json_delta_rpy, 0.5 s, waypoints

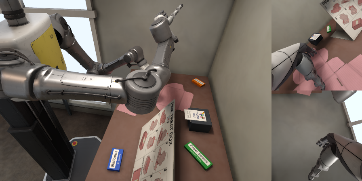R 695 229 1333, 69 61 39, -41 77 -49, 104, tips 9 -10 133, 25 112 135, 7 113 135, -11 113 131. L 584 167 904, 3 -6 -100, -79 62 -6, 104, tips 9 10 133, 25 -112 135, 6 -113 135, -11 -113 131. Base. Camera 431 -624 1551, 6 76 -65, 100 -9 -1

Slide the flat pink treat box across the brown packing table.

{"right": {"position": {"x": 111.7, "y": -105.6, "z": -182.9}, "rotation": {"roll": 31.9, "pitch": 74.4, "yaw": -23.2}, "thumb": {"thumb_x": 0.0, "thumb_y": 0.1, "thumb_z": 0.0}, "index": {"index_x": 0.0, "index_y": -0.1, "index_z": 0.0}, "middle": {"middle_x": 0.0, "middle_y": -0.1, "middle_z": 0.0}, "ring": {"ring_x": 0.0, "ring_y": -0.1, "ring_z": 0.0}}, "left": {"position": {"x": -0.2, "y": 0.2, "z": -0.5}}}
